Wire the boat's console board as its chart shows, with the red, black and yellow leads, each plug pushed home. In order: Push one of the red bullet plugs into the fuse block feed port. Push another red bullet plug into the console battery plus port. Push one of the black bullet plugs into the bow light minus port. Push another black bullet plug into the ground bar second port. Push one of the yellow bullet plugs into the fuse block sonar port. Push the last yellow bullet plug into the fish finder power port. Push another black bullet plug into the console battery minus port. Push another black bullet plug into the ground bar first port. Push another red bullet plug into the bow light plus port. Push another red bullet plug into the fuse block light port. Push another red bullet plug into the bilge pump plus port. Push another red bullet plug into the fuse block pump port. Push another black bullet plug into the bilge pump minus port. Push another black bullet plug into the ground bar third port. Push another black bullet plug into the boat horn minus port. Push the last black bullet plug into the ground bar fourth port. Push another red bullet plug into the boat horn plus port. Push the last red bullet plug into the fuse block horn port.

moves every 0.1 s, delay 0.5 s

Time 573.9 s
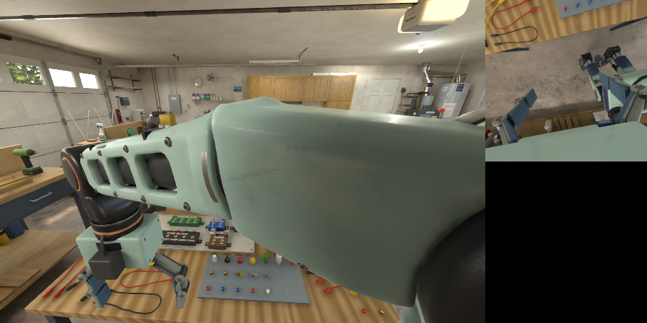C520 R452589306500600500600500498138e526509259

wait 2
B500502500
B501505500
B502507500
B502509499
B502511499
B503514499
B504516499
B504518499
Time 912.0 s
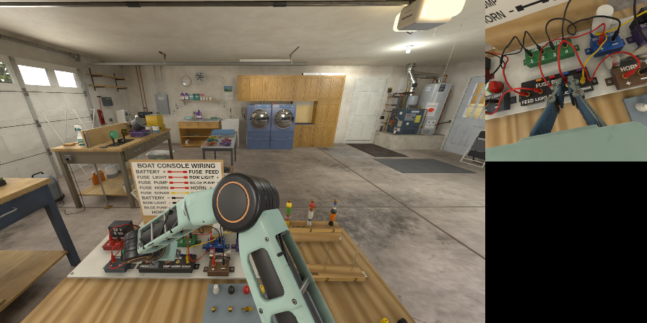C520 R433643382501579562600500499010e502540315

R500504500
R500506499
R500507499
R500506500
R500505500
R500504500
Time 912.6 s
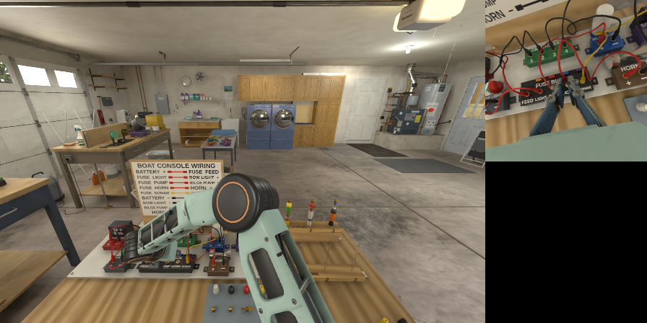C520 R433644382501579562600500499010e502540315

R500504500
R500503500
hold
R500502500
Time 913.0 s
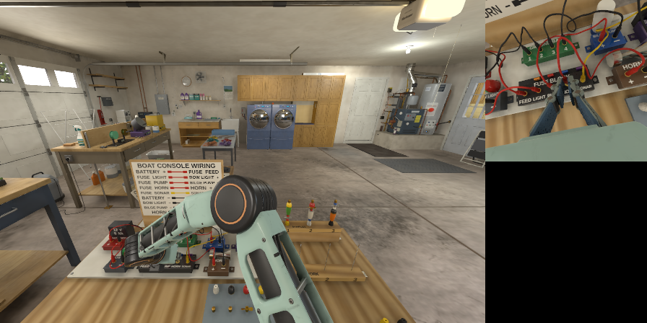C520 R433646382501579562600500499010e501541316

hold
hold
R500504500
R500506500
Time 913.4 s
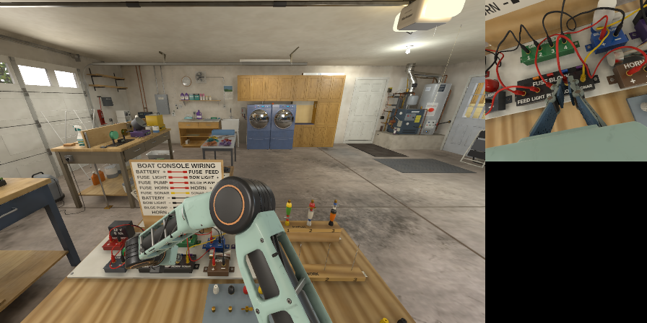C520 R433648382501579562600500499010e501542316

R500509500
R500512499
R500514499
R500517499
R500514499
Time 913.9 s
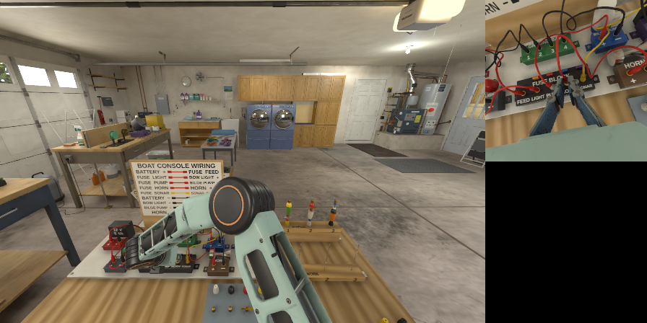C520 R433648382501578562600500499010e500542316

R501514499
R501510500
R501506500
R501502500
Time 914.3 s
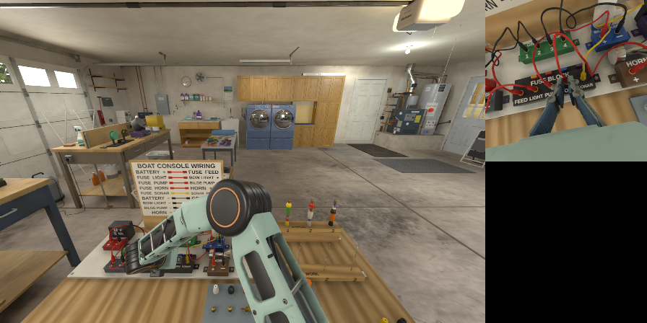C519 R433651382501577563600500499010e499543317

R501500501
R501499501
hold
hold
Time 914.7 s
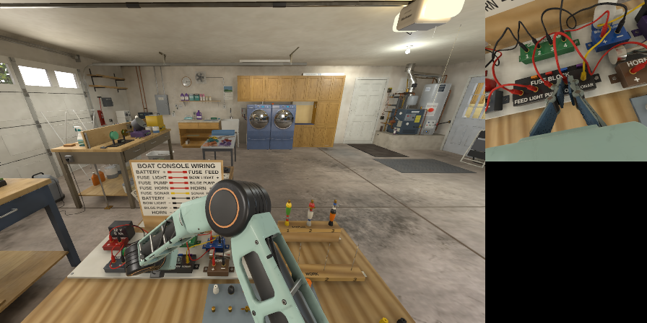C519 R433651382500577563600500499010e499543317

R500499500500500500516
hold
hold
R500500500
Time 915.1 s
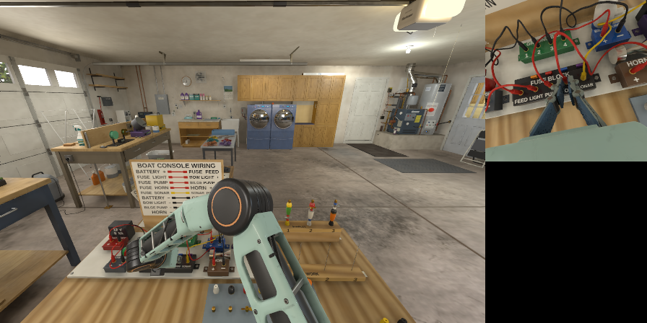C520 R433650382500579562600500499010e500543317

hold
hold
R500499499
R500496498
R500490496
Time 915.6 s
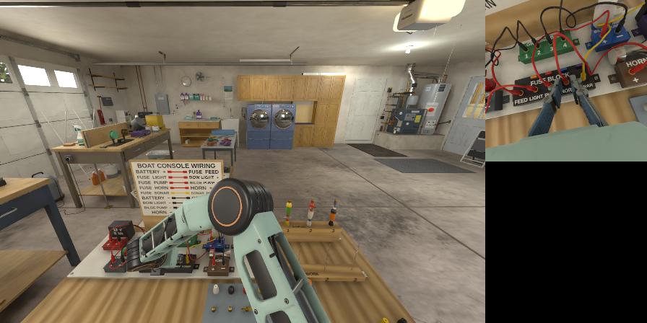C520 R433650382500579562600500499026e500543317

R500483494e506492496
R499476491498501500504
R500471488496501500500
R500466485495500500500
R500461482493500500500
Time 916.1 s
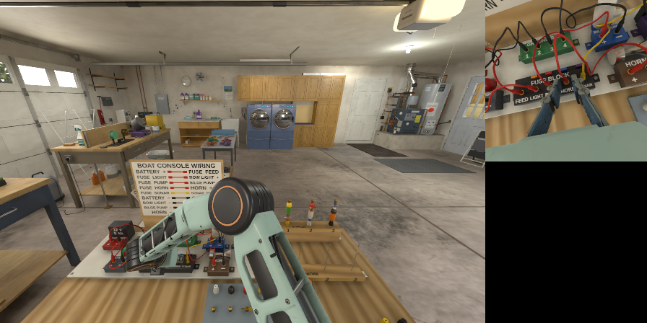C520 R433649381500579562600500499026e500542316

R500460481491500500500
R500459480490500499500e515488493
R500462481490500499500
R499467483492500500500
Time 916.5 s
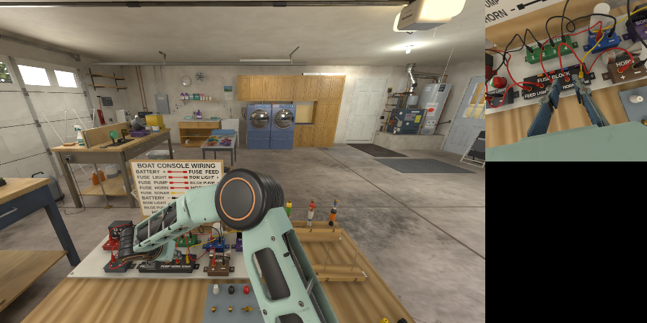C520 R433638377501581559600500498030e504537313

R499474487494500500500
R500483491495501500500
R500492496
R500497499
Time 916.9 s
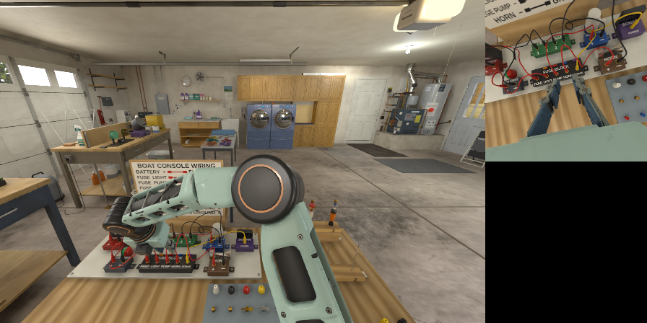C520 R433620368500588548600500499030e510530308

hold
hold
hold
hold
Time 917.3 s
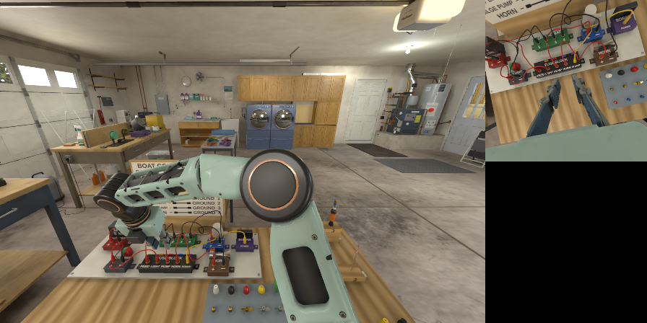C520 R433610363500592539600501498030e513527305

hold
hold
hold
hold
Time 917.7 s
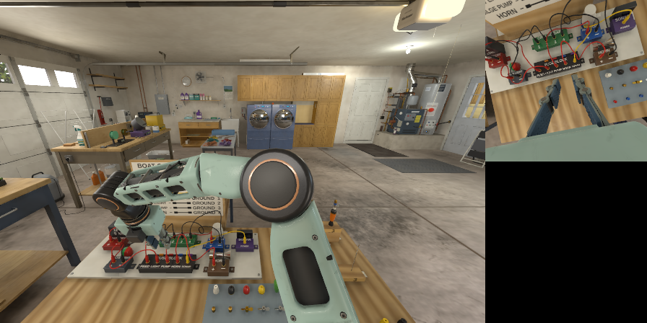C520 R433610362500592539600500498030e513527305

hold
hold
hold
hold
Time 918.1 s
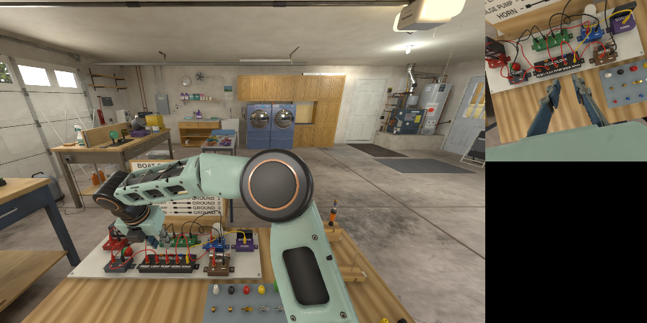C520 R433610363500592539600500498030e513527305

done
